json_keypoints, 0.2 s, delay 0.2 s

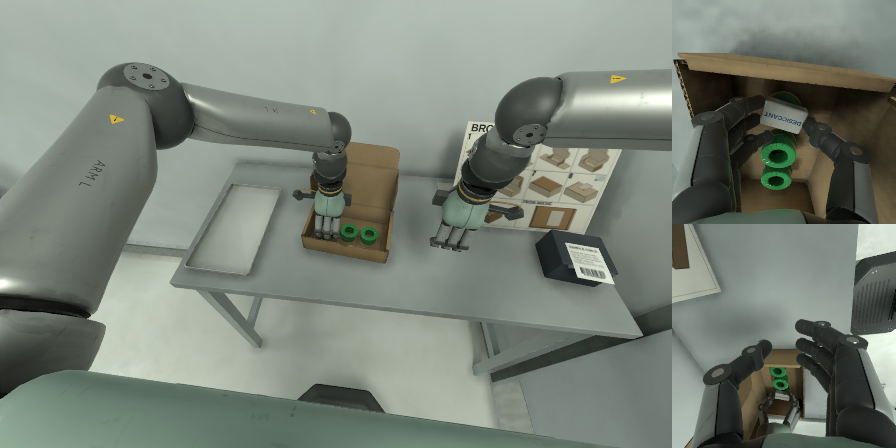R 503 -195 156, 14 -1 -99, -98 12 -14, 27, tips 0 -23 145, 23 22 146, 0 21 146, -23 21 147. L 586 77 36, 0 1 -100, 100 -7 0, 46, tips 0 30 144, 23 -29 146, 0 -34 147, -23 -19 144. Base. Camera 131 8 619, 62 7 -78, 12 -99 0
{"right": {"points": [486.2, -193.4, 274.9, 526.3, -198.0, 159.6, 480.4, -192.3, 152.8], "thumb": [0.0, -23.0, 144.6], "index": [23.0, 21.5, 146.4], "middle": [0.0, 21.4, 146.1], "ring": [-23.0, 21.4, 146.7]}, "left": {"points": [585.4, 75.9, 155.9, 618.7, 74.6, 36.0, 552.9, 79.2, 35.8], "thumb": [0.0, 29.6, 144.2], "index": [23.0, -28.9, 146.3], "middle": [0.0, -34.1, 146.7], "ring": [-23.0, -19.2, 144.1]}, "base": [0.0, 0.0, 0.000]}

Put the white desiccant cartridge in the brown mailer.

{"right": {"points": [486.5, -193.4, 274.7, 526.8, -198.2, 159.4, 480.4, -192.4, 152.6], "thumb": [0.0, -23.5, 144.7], "index": [23.0, 21.9, 146.5], "middle": [0.0, 21.7, 146.2], "ring": [-23.0, 21.9, 146.4]}, "left": {"points": [585.3, 77.2, 156.0, 617.8, 75.9, 36.1, 553.7, 80.4, 35.9], "thumb": [0.0, 30.6, 144.2], "index": [23.0, -29.0, 146.4], "middle": [0.0, -34.2, 146.8], "ring": [-23.0, -19.8, 143.7]}, "base": [0.0, -0.1, 0.000]}
